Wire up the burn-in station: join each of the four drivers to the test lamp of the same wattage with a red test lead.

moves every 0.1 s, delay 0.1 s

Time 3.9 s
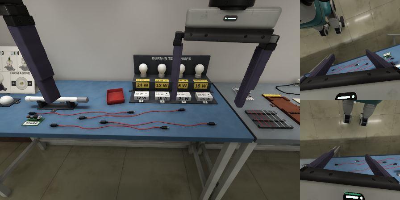C533 R529544315500600500402500522128e580491262 L437535305500600500402500522128e388485251

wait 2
L499499500500499499500
L498499501501497498500
L497498502502495497500
L497497502503494495500
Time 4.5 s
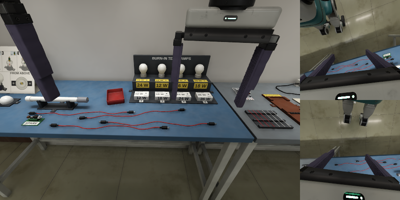C533 R529544315500600500402500522128e580491262 L436534305502600501402502518128e387485250

L496496503503492493500
L495496504503490492500
L494495504504489491500
L494494504504488490500e485514488
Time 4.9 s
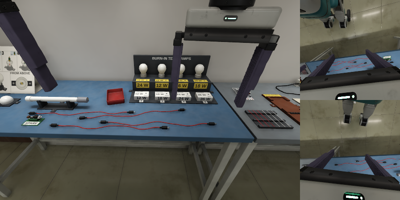C533 R529544315500600500402500522128e580491262 L434532307513599507401512505128e382490247

L494494505503487488500e485516488
L495494506503486486500e483521489
L496493507503486484500e482525491
L497492507502486483500
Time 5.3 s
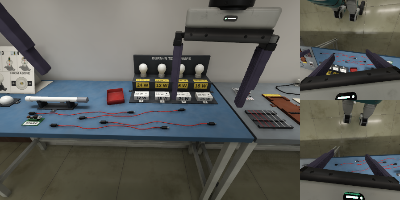C533 R529544315500600500402500522128e580491262 L432529309530594517406532486128e375498242

L499491507501486482500
L501491508500486480500
L504490509499487479500
L507489509498489478500
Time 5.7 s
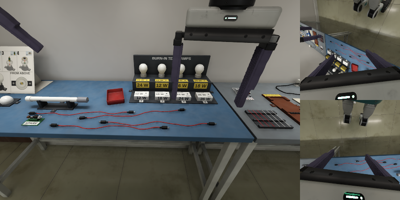C533 R529544315500600500402500522128e580491262 L432525313552581527425559468128e367511240

L510489509497490478500
L513489509495492479500
L516491509493494480500e496532519
L519495510491497482500e499532527
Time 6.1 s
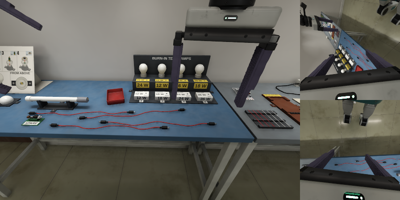C533 R529544315500600500402500522128e580491262 L437520317572562532454577455128e362527245

L522501511489500485500e503528532
L525510511487501490500e507525534
Re500500500 L529518510487503495500e510518535
L531524508487505500500e511511535
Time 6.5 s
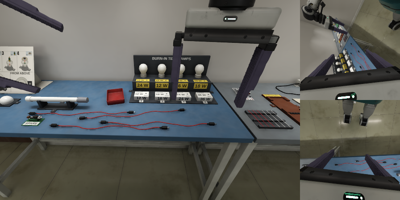C533 R529544315500600500402500522128e580491262 L447523321583551522470575441128e364540258

Re500500500 L534528506488506504500e516506537
Re500501500 L534531504489506508500e517501534
Re499501500 L532531501490506510500e518496532
Re499500500 L532530499492506512500e519492530
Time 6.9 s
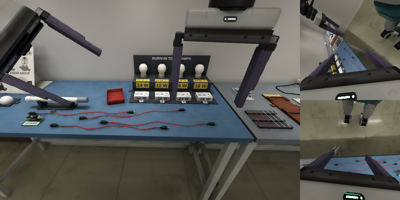C533 R529544315500600500402500522128e580491262 L463537324579561502456558431128e372542278

L530530497494505514500e521488528
L526530496495504516500e521485525
L521529496496503517500e522481523
L516528498498502519500e523476520
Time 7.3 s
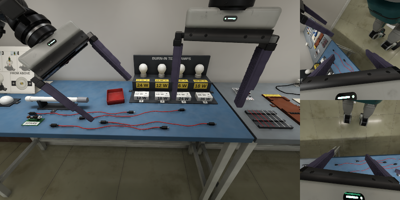C533 R529544315500600500402500522128e580491262 L474549323564576492442542430128e379538287

L511527499500501520500e523474517
L505526500501500520500e522474513
L500524502502499520500e521474510
L494520505503498520500e521473507
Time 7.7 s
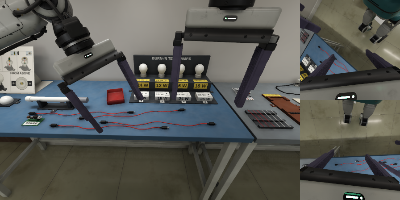C533 R529544315500600500402500522128e580491262 L478561322538592490431521431128e390527295

L490516507504498520500e520472504
L486513509506497519500e518473501
L484510510506496518500e517474499
L481506510506495517500e517476498
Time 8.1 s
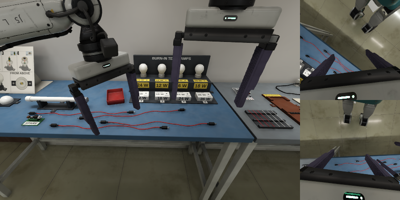C533 R529544315500600500402500522128e580491262 L473568326509600498430505429128e399515297

L480503511507495516500e515477496
L480500511507495515500e514478495
L480497511507495514500e513481495
L481496510506495512500e512483494
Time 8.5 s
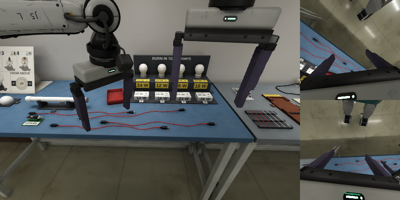C533 R529544315500600500402500522128e580491262 L463568331482598508437495423128e407502295

L482495509505496510500e510485494
L484494508505496509500e509487494
L487494507505497508500e507489495
L490495505504498506500e506492496
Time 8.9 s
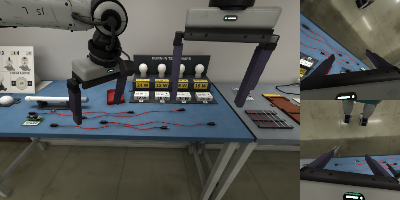C533 R529544315500600500402500522128e580491262 L456566335467594514442492419128e411496293

L492496504503498504500e504494497
L495498502501498503500e503496498
L498499501
L499500500500500500500
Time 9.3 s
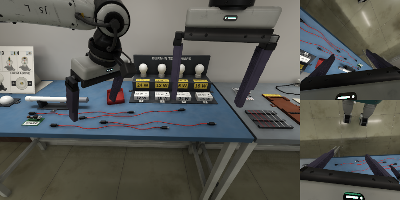C533 R529544315500600500402500522128e580491262 L454565336463592515445491417128e412495292

L500500500
hold
hold
B503500505
B511500517
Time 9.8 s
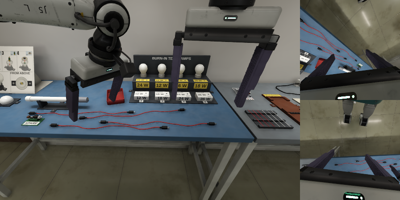C533 R529544315500600500402500522128e580491263 L454565336463592515445492417128e412495292

B522501532
R499501502 L499501502 B532501547
L498501501 B539502558
B544503565
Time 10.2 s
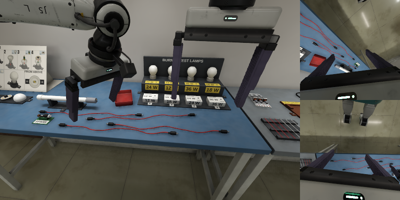C533 R529544315500600500402500522128e579491267 L454565336463592516445492417128e410495292

R499500501 B545503567
B544502566
B540502561
B534502551
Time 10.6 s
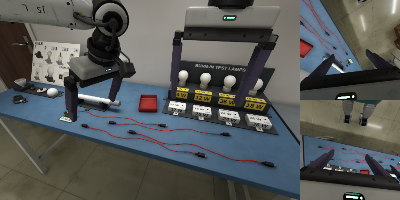C533 R528544315500600500402500522128e579491266 L453565336463592515445492417128e410495291

B525501538
B515501523
R501499498 L501499499 B507500505
R501499498 B511500486
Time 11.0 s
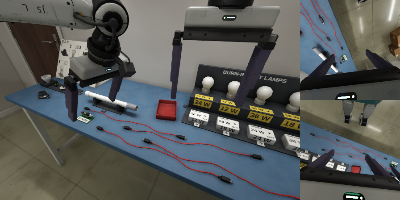C533 R528544315500600500402500522128e580491262 L453565336463592515445492417128e412495291

R502500499 L502500500 B522499470
B531499462
B528499467
B516500482
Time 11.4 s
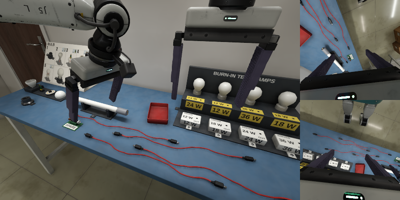C533 R529544315500600500402500522128e581491262 L454565336463592515445492417128e413495293

hold
hold
hold
hold
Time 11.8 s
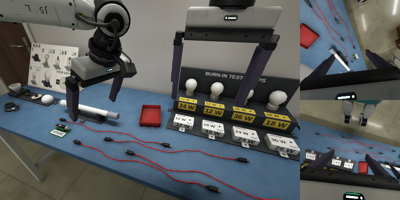C533 R529544315500600500402500522128e580491263 L454565336463592515445492417128e412495292

hold
hold
R502502501500502499497 L500501501500499500497
R506505502501505498489 L500502501500499500489
R511509502502509497500 L500504502501498501500
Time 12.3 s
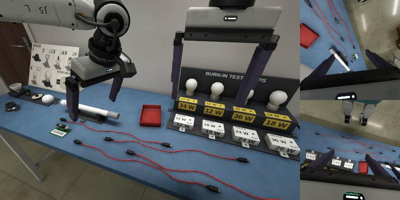C533 R529545316501600500403501524128e581491262 L454565336463592515445492417128e412495292

R515512503503513496480 L500506503501496501480
R518515504504516495500 L501507504501496501500
R519516505504517495490 L501507504502496501491
R520516505503517495500 L501507504502495501500
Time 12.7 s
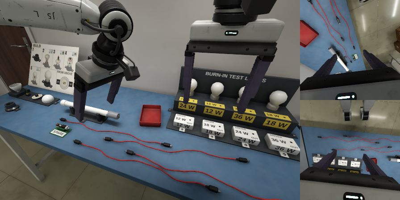C533 R535550317507600504409505541108e583490261 L454567337461591515449492414108e414495293

R520516504503517494491 L500507504501495501490
R519516504504517494500e499496496 L500507504501496501500
R519515504504517494491 L500508504502496501491
R520515503504517494500 L501507504502495501500
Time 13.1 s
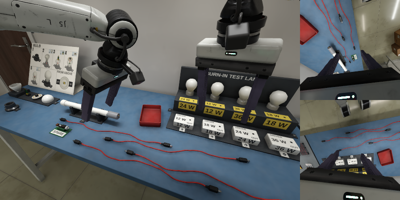C533 R545558319518598506426509567081e583489259 L454571339458590514456493410080e417497295

R519516504504517495491 L501507504501495500491
R519516504504517495500 L501507504501495500500
R519516503503517494490 L500508504502496501490
R520516503503516494500 L500508504502496501500
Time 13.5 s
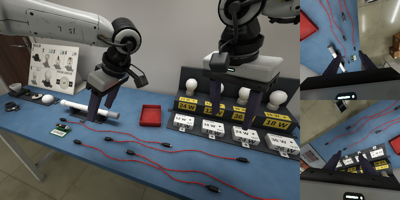C533 R553564321526596506444510582071e583490260 L454574341457589512463495407071e419498297

R519515503504516494491 L500507504501495501491
R519515503504517494500 L501507504501495501500
R519516503504517495490e501509509 L501507503502496501491
R519516503504517495500e504513510 L501507504502496501500
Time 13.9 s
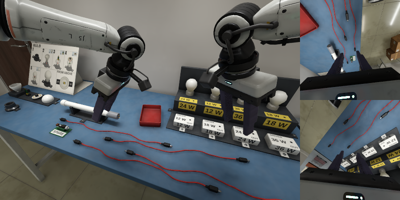C533 R562572322538593502472509596043e582493263 L455578343454588511471497404044e423499299

R519516503504517495492e505516511 L501507504501495501491
R519516503503516494500e503515511 L500509504501495501500
R519518502503516494496e500513510 L500511504502496501496
R519524502503514495500e505518511 L500518505502497500500
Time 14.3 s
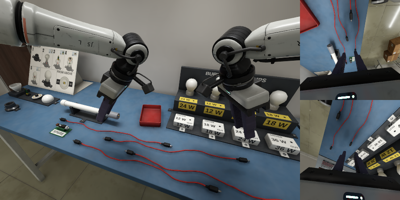C533 R571579323545589496498505600030e583499268 L455581344452587509478498403030e426502301

R519529503503512496500e508521511 L500525505501497500500
R517531503502509497500e508521510 L501529505500497501500e503519511
R513530502502506498500e510524508 L501529504e501522511
R508522501501503499500e508518505 L500522502
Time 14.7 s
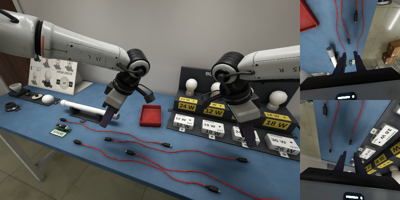C533 R579592325549587492515501599030e587509273 L455593347451587508482499402030e428509306

R504513500 L500512501501500499500
R501505500 L500505500
R500501500500500500500 L500502500500500500500
R500500500
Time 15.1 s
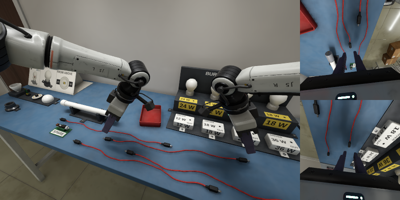C533 R581597325549587491517500599030e588512274 L455598347451587509482500402030e428511306

hold
R499500500
hold
hold
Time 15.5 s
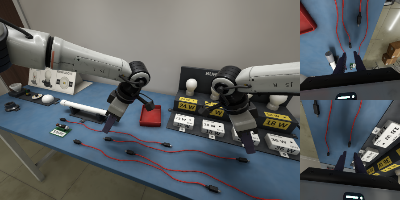C533 R580597325549587491517500599030e588512274 L455598347451587508482500402030e428511307

hold
R500505499 L499505499
R499512498500500500497 L499512499500500500497
R499520497 L498520498e497513505
R498525496e506519505 L498525497e495520507
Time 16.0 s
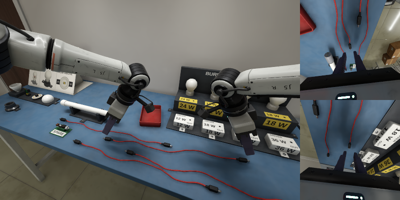C533 R580600324549587491517500599030e588513274 L455600347451587508482500402030e428512307

R498525497e507521505 L499525498500501500500e497518506
R500522498501501500500 L499522499
R500516499 L500516500
R500511500500500500500 L500511500
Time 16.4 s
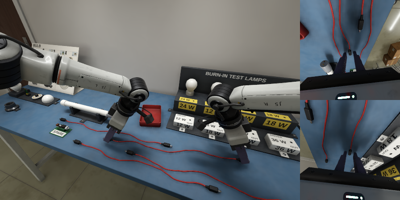C533 R580611323549587491518500598027e589521277 L454612346451587509481499402027e427521310

R500506500 L500506500
hold
hold
R500503500500500500473 L500503500500500500473
hold
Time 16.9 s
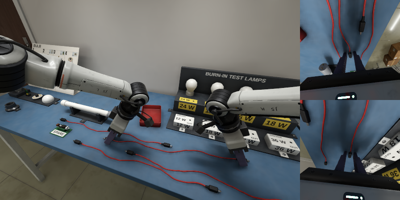C533 R580613323550586491518500598027e589522277 L454613346451587509482500402027e427521310

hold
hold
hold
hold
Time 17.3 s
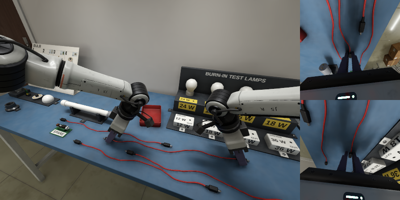C533 R579613323550586491518500598012e589522277 L454613346451586510482500402012e428521311

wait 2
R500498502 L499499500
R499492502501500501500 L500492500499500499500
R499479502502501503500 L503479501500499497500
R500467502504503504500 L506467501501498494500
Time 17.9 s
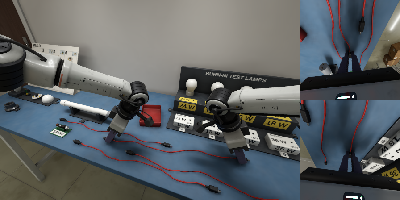C533 R579610323549587492518499598012e590519275 L454610346452587509482500402012e426519309

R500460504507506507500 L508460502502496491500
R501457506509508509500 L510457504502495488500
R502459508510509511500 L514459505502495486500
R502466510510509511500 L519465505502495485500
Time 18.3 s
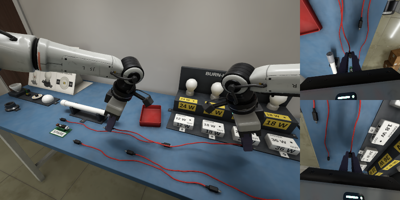C533 R579595325539592497526492596012e596513269 L458595347463592509487505401012e420513306

R502475514511509511500 L525475506502495485500
R501483517511509511500 L530483508502494485500
R501488518511509511500 L533487508503494485500e502497499
R501489518511509511500e511499488 L535489508503495485500
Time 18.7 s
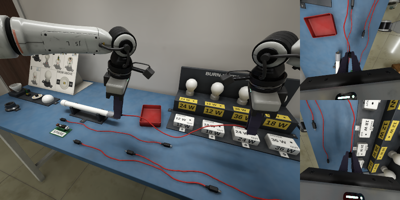C533 R580583331523597508542483589012e604510262 L469583350485598510497510401012e416510303

R501489518512508511500 L536489507503495485500
R501489519512508511500 L535490507503494485500
R501489519511509511500 L535489508503495484500
R502489519511509511500 L535489508502495484500
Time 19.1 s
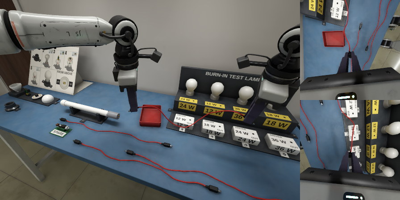C533 R580578339508597523557476579012e609510256 L484577353506599515509514401012e417510303

R501490518512509511500 L535490508502494485500
R502491518512509511500 L535492508503495485500
R502492517512509511500 L533496507503495484500
R501493516511509511500 L531499507503494484500
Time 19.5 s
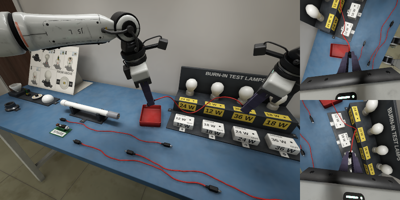C533 R581572348495591542573475563012e615514251 L502573357530593520521514403012e417513305

R501495515511509511500 L531502507503494484500e497507502
R502496515512509511500 L531504506503495485500
R502496515512508512500 L531504506503495485500
R502496515511508512500 L531504506503495484500
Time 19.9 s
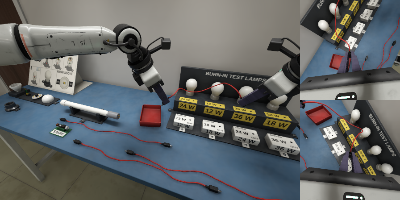C533 R582570355487581558585479548012e620518246 L516574361549583528533512406012e417517306

R502496515511509511500 L530504507503495484500
R502496514512509511500 L529504507503494485500
R503496515512509511500 L529504507503494485500
R503497517511509511500e503505497 L528504506503495485500
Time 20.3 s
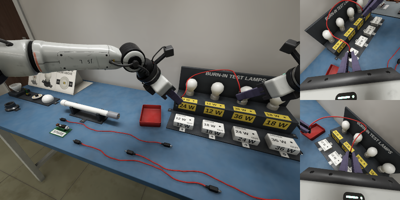C533 R582569361483568571593487535012e623522243 L527575363562570535542508410012e418521308

R499501522509508509500 L524507506502495487500
R496506528508506507500 L521510505502496489500
R494514533506505506500 L517515504502497491500e508515505
R494519533505504504500 L513520504501498494500
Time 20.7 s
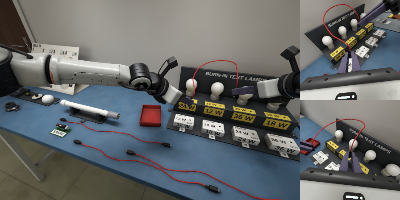C533 R582569371483555582597496523012e622525246 L539579366572555542549502413012e422525310

R495522525503502502500 L509522504500499497500
R497522516502501501500 L506521503500499498500
R499516508 L503516502
R500510503 L501510501
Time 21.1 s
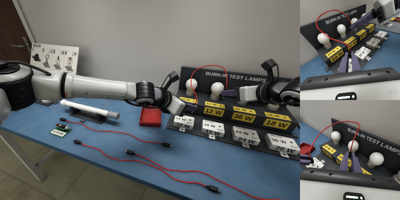C533 R580580382484550585598500519012e617531256 L543589367574550544551499414012e425536312

R500505501 L500505500
hold
hold
hold
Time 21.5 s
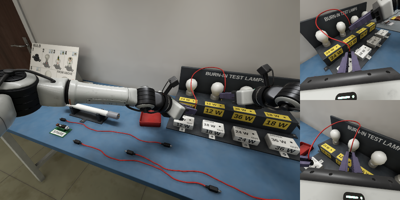C533 R580581383484550585598500519012e617532257 L543591367574550544551499414012e425538313

R500502499 L500502501501500499500
R501505499 L499505501502500497500
R502508499 L499508501503500495500
R502510499499500500500 L498511501503500494500
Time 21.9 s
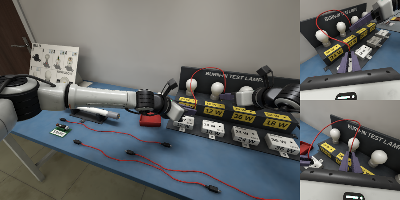C533 R580583383484550585598500519012e617533257 L543593368576546545551500414012e423544312

R502511499e499502502 L498512501503500495500
R502511499e500502500 L498511501502500497500
R501509500e500504501 L499509501
R501509500e500505501 L500508500
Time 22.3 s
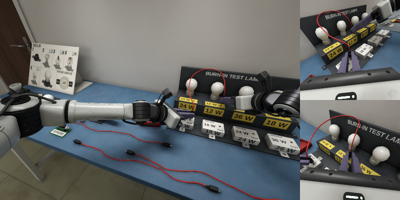C533 R581588382484551585598500519012e617535257 L542598368578541547551500414012e421554311

R500508500 L501508500
R500508500 L500508501
R500508500 L500509500
R500509500 L500510500
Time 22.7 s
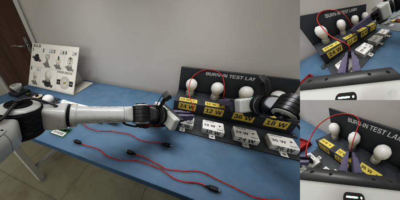C533 R581589383484550585598500519012e617537258 L543599368579540547551500414012e421556311

hold
hold
hold
R500510500
R500512500 L501510501
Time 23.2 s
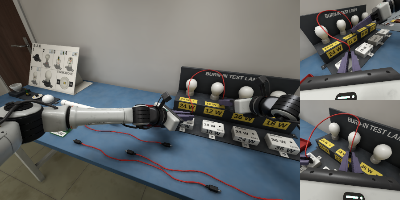C533 R581590383484549585598500519012e617537257 L543599368579539547551500414012e421557311

R500517500 L501512501
R500522500 L501514501
R500526500 L501515501
R500528500 L501516501
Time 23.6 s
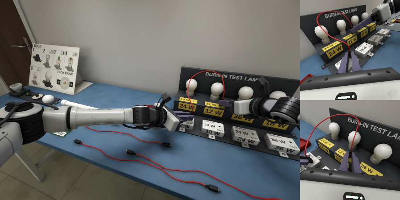C533 R581591383484548586598499519012e618540258 L543600369579539547551500414012e421558311

R500528500 L501517501
R500529500
R500530500 L501517501
hold
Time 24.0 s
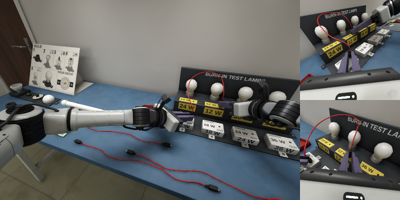C532 R581591384484546587598500519012e618542258 L543600369579538548551501414012e421559311

hold
R500527500
R500524500
R500517500
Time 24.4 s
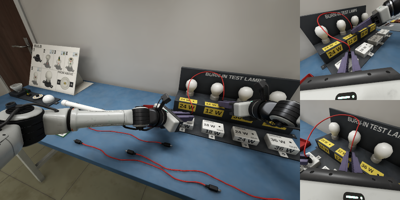C532 R582591384484546587598500519012e618542258 L543600369579538547551501414012e421559311

R500510500e496488505
R500504500
R500499500
R500497500
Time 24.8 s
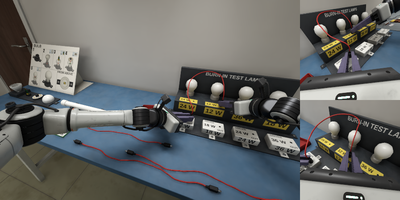C533 R581591383484550585598500519012e618538257 L543601368579539547551500414012e421559310

R500496500 L500514501
L500516501
R500497500 L500520501
L501524501
